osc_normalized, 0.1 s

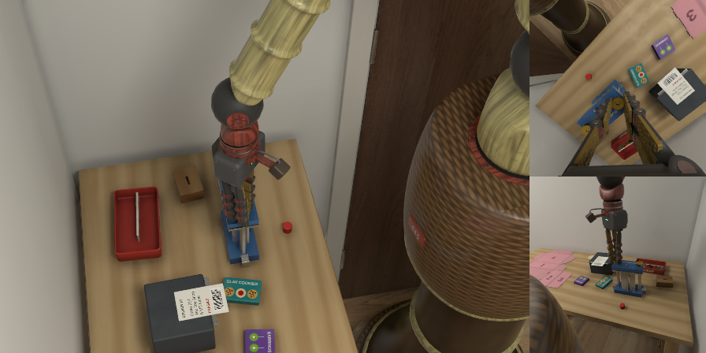R 497 -130 162, -1 1 -100, 76 65 0, 23. Camera 749 713 1359, -21 -59 -78, -95 32 0

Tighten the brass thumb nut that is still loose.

[0.001, 0.003, 0.000, -0.002, 0.000, -0.361, 0.78]
